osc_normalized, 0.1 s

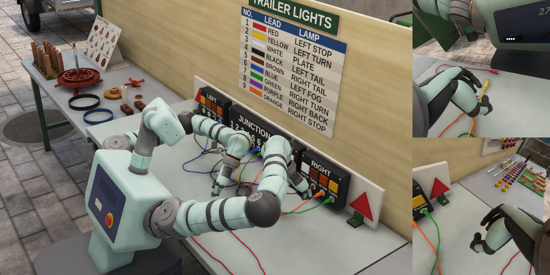R 549 -310 990, 33 30 -89, 17 -95 -26, 11, tips 14 23 90, 14 56 91, 5 36 62. L 378 -53 908, -25 37 -89, 63 76 14, 12, tips 14 -22 91, 15 -57 91, 5 -36 62. Base. Camera -381 -1189 1918, 47 73 -50, 84 -54 0

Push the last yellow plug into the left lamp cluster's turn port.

[0.000, 0.000, 0.000, 0.000, 0.000, 0.000, 0.72, 0.000, 0.000, 0.000, 0.000, 0.000, 0.000, 0.000, 0.000, 0.000, -0.024, -0.054, -0.026, -0.021, 0.045, 0.111, 0.71, 0.000, 0.000, 0.000, 0.000, 0.000, 0.000, 0.000, 0.000, 0.000, 0.000, 0.000, 0.000]
